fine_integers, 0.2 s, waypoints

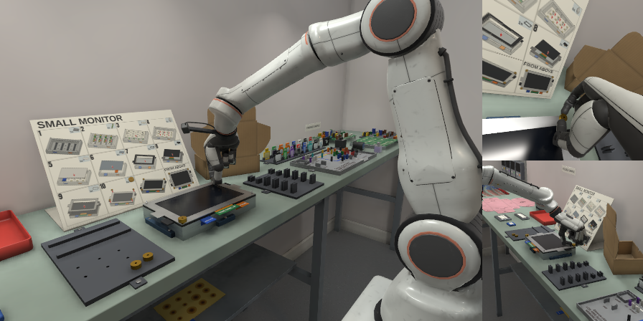R 680 -53 40, 4 -1 -100, 83 -55 4, 4, tips 24 49 154, 26 84 156, 9 64 89, -14 61 80, -31 59 72. Base. Camera 11 531 339, 66 -71 -25, -73 -68 -2
68022,-5297,3999,27358,14753,479,387,2432,4862,15380,2575,8366,15633,900,6393,8876,-1414,6059,7960,-3112,5932,7200,0,0,0

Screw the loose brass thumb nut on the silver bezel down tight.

67944,-5272,4050,29165,10222,204,0,2574,5292,15212,2590,7786,15453,898,6395,8866,-1478,6055,8005,-3047,5906,7243,-7,7,2
